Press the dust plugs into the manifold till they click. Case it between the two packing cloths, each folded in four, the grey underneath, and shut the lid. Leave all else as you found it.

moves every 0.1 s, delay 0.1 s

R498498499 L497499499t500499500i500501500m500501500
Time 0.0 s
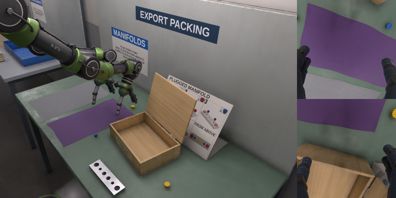C533 R471689522500600500557500582126t500425646i512574647m488574647e435603470 L438678532500600500443500418126t500575645i512426647m488426647e374593511

R500497504501502499500 L498501499501499499500t500491500i500509500m500509500
R504494511502505498500 L498503500502497497500t500488500i500512500m500512500
R509490521505509496500 L497507501503494496500t500489500i500511500m500511500
R513486530509513494500 L497511503504491494500t500489500i500511500m500511500
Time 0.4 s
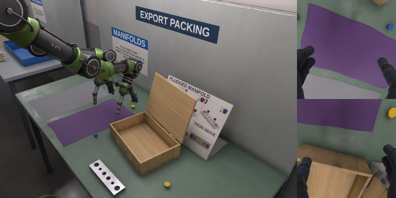C533 R472689524501600501560498580126t500425646i512574647m488574647e435602471 L438679532501600501444502417112t500566646i512436647m488436647e373594510

R516483536512516493500 L497514504505489493500t500489500i500511500m500511500
R517482538515518493500 L497515506505488492500t500489500i500511500m500511500
R518480539516518493500 L496514506504487492500t500489500i500511500m500511500
R518480539517518493500 L495511508503486493500t500489500i500511500m500511500
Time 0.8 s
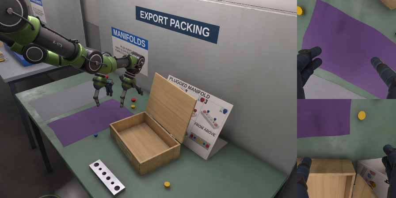C533 R479684537510599514572483567126t500425646i512574647m488574647e438598473 L438684534508599507456510411087t500553646i512449647m488449647e367602508

R516477538517518495500 L494507509502485494500t500489500i500511500m500511500
R514473536517518497500 L493503510500484495500t500489500i500511500m500511500
R511466533517518499500 L492500511499484496500t500489500i500512500m500512500
R507460530517518501500 L492496512498484496500t500488500i500512500m500512500
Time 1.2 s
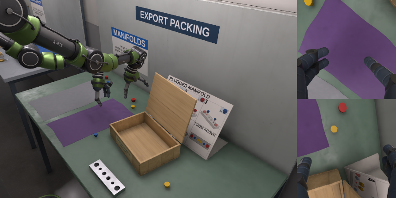C533 R485675551521593530584467543126t500425646i512574647m488574647e439598473 L436687537514599510475514404058t500538646i512463647m488463647e359608507

R503452526517518504500 L491494512498484497500t500495500i500503500m500503500
R499445521516518507500 L491492513497484498500t500492498i500506499m500506499
R494438515514517510500 L490491513497484499500t500495500i500505500m500505500
R490433510513516512500 L490490514497484499500t500492498i500506499m500506499
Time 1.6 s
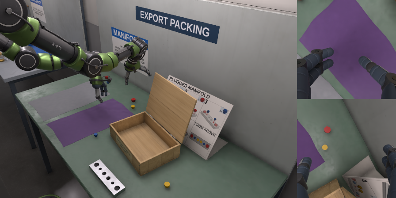C533 R486660559523588541592466521126t500425646i512574647m488574647e438601470 L434685541514598510491512401043t500530645i512470647m488470647e355611508

R486430507511516513500 L490489514496484499500t500485496i500512497m500512497
R482430504509516514500 L489489514496484500500t500497499i500503499m500503499
R479429503507516515500 L489487515496484500500t500504502i500499501m500499501
R476430503505517515500 L488487515496484501500
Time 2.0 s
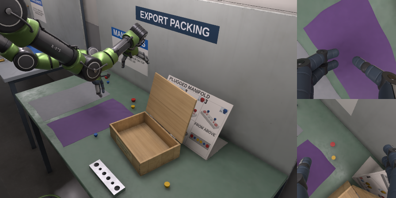C533 R482637562519586548598479499126t500425646i512574647m488574647e437603468 L431682546513599508510507401025t500520643i512478645m488478645e352612510

R474431503504518515500 L487485517496484501500
R471433503502519515500 L486484517496484502500t500502500
R469435502501520514500 L485483518496484502500
R468437502499521513500 L484482519496484503500
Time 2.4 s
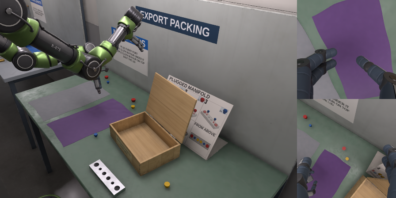C533 R473612563514587547597498475126t500425646i512574647m488574647e436602470 L427676553510599506530503405035t500527645i512475647m488475647e348613512

R467440502498522513500 L482480520496485503500
R465441502497522512500 L481478521497486504500
R466444502497522511500 L481478520497486504500
R466446502496521510500 L482479519497487504500
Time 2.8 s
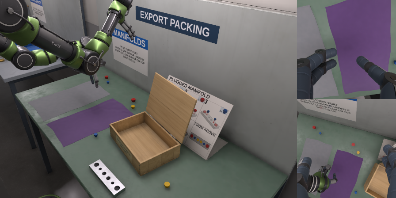C533 R462593564513590542587509451126t500425646i512574647m488574647e434598475 L421670560505600503546500411036t500527645i512475647m488475647e346613515

R470451502497520509500 L484482517497488504500
R473457501497517508500 L486483515498490503500
R480468500498513505500 L489487511499492503500
hold
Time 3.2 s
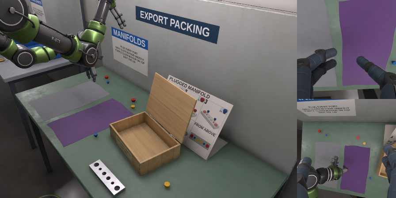C533 R454579565513592536575515436126t500425646i512574647m488574647e432594481 L417665565501600500556500417036t500527645i512475647m488475647e345612517

R495492499
R499497499500501501500
hold
hold
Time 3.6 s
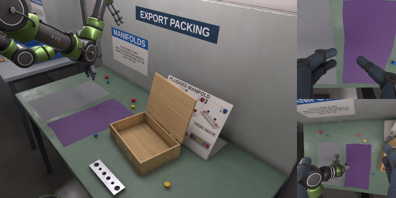C533 R452576565513593535572515432126t500425646i512574647m488574647e431592483 L416663566500600500558500418036t500527645i512475647m488475647e345612518

hold
hold
R498499498 L498499499
hold
hold
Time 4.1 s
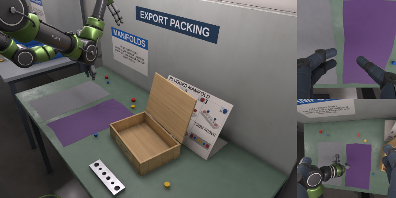C533 R452576565513593535572516432126t500425646i512574647m488574647e431592483 L415663566500600500558500418036t500527645i512475647m488475647e345612518

R499499498 L499499498
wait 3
R499500499
R499503499e500503501 L499503499e502502503
R499510499e500510501 L499510499e502509503
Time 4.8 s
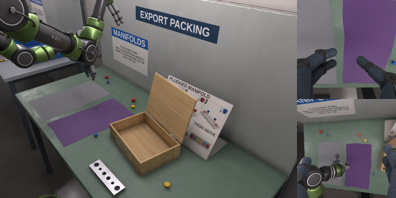C533 R452576565513593535572516432126t500425646i512574647m488574647e431592483 L415663565500600500558500418036t500527645i512475647m488475647e345612518

R499519499e500518501 L499519499e502517503
R499527499e500525499 L499527500e502522502
R499530499e499528499 L500530500e501524502
R499530499e500529499 L500530499e501525502
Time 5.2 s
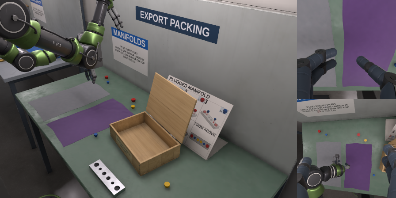C533 R452583565513593535572516432126t500425646i512574647m488574647e431597483 L415670566500600500558500418036t500527645i512475647m488475647e345617518

R499528498e500527500 L499528499e501526502
R499528498e500527500 L499527498e501526502
R499527498e500526500 L499526499e501525502
R499525499e501525501 L499525499e502524502
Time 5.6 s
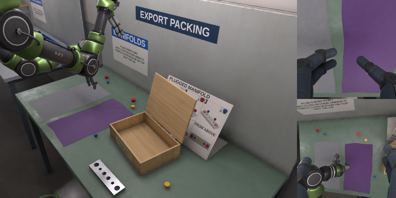C533 R452593565513593535572516432126t500425646i512574647m488574647e431607482 L415680565500600500558500418036t500527645i512475647m488475647e345626518

R499524499e501524501 L499524499e502524502
R499524499e501524501 L499524499e502524502
R499524499e501524501 L499524499e502524502
R499522499e501523502 L499522499e502524502
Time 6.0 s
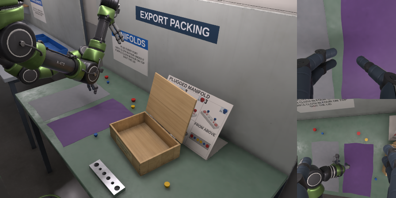C533 R452601565513593535572516432126t500425646i512574647m488574647e431616482 L415689565500600500558500418036t500527645i512475647m488475647e345635518

R499516499e502519503 L500516499e502522503
hold
hold
L499500499
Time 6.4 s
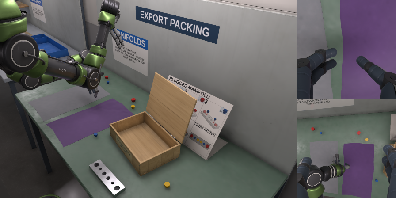C533 R452607565513593535572516432126t500425646i512574647m488574647e431623483 L416694566500600500558500418036t500527645i512475647m488475647e345643518

hold
hold
hold
hold
B503501497
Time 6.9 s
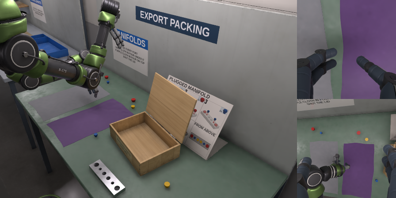C533 R452607565513593535572516432126t500425646i512574647m488574647e431623483 L415694565500600500558500418036t500527645i512475647m488475647e345643518

B511504491
B522508483
B531511476
L501502504499500500500 B538512471
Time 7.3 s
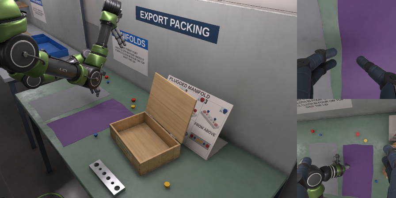C533 R456606565514593535570516430126t500425646i512574647m488574647e434623485 L420693567500600501556501417036t500527645i512475647m488475647e349643523

B544514467
B547515465
B546515464
R498498496 B543514466
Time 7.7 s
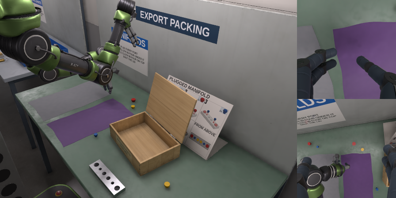C533 R476607574517593533563516424126t500425646i512574647m488574647e445623495 L440694579500600500547500412036t500527645i512475647m488475647e364643540

B538512470
B531510475
B523507482
B513505490
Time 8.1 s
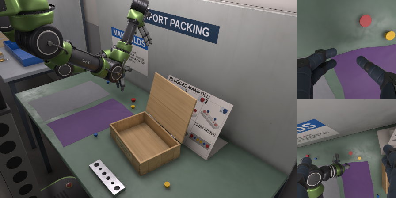C533 R495607578520593531555516418126t500425646i512574647m488574647e458623502 L460694586500600500538500407036t500527645i512475647m488475647e381643556

hold
hold
hold
hold
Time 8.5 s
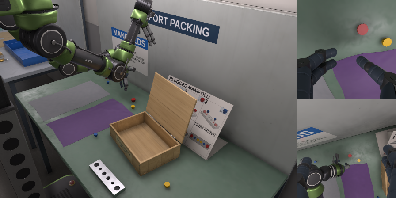C533 R497607578521593531554516417126t500425646i512574647m488574647e458623503 L462694587500600500537500407036t500527645i512475647m488475647e382643557

L501501501
hold
hold
hold
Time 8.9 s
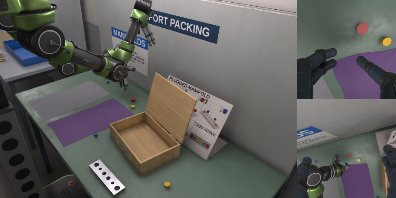C533 R497607578520593531554516417126t500425646i512574647m488574647e458623503 L462694587500600500537500407036t500527645i512475647m488475647e382643557

hold
hold
hold
hold
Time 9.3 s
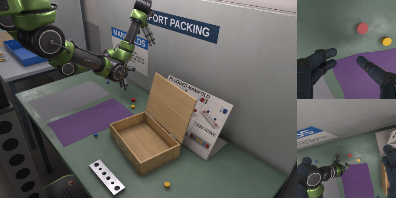C533 R497607577521593531554516417126t500425646i512574647m488574647e458623503 L462694587500600500537500407036t500527645i512475647m488475647e382643557

L496500507500495500500
L491500514500490500500
L485500523500484500500
L482500529500480500500
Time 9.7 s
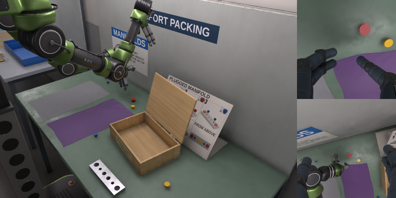C533 R497607578520593531554516417126t500425646i512574647m488574647e458623503 L461694590500600500543500410036t500527645i512475647m488475647e380644558

L481501533500478500500
L480501534500477500500
L480500535501476500500
L480500535501475500500
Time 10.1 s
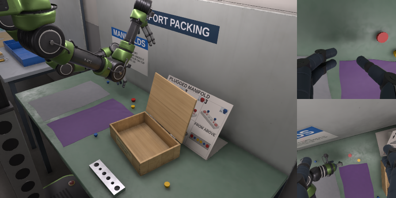C533 R497607578521593531554516417126t500425646i512574647m488574647e458623503 L455695601500600499564500423036t500527645i512475647m488475647e375645561

L480501535501475500500
L480501535500476500500
L480500535500476500500
L480500535500476500500
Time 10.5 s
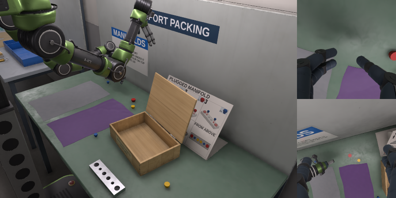C533 R497607578521593531554516417126t500425646i512574647m488574647e458623503 L449695611500600500581500442036t500527645i512475647m488475647e372646562

L480500535501476500500
L480501534501476500500
L480501535501476500500
L480501534501476500500
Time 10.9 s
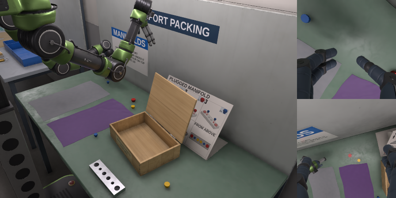C533 R497607578521593531554516417126t500425646i512574647m488574647e458623503 L442696625500600499595500469036t500527645i512475647m488475647e368647566

L481500535501476500500
L480500535501476500500
L481500535500476500500
L480500535500476500500
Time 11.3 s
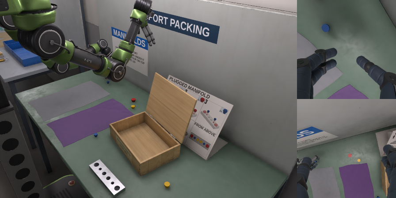C533 R497607578521593531554516417126t500425646i512574647m488574647e458623503 L437696635500600500600500494036t500527645i512475647m488475647e366646568

L480500534500476500500
L480500534501476500500
L480500535501476500500
L481500535501476500500
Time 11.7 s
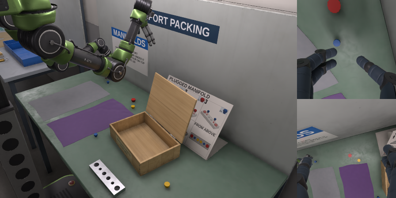C533 R497607578521593531554516417126t500425646i512574647m488574647e458623503 L430696649500600499597500525036t500527645i512475647m488475647e365644573

L481501534501476500500
L481501534501477500500
L482502531501478500500
L483503529501480500500
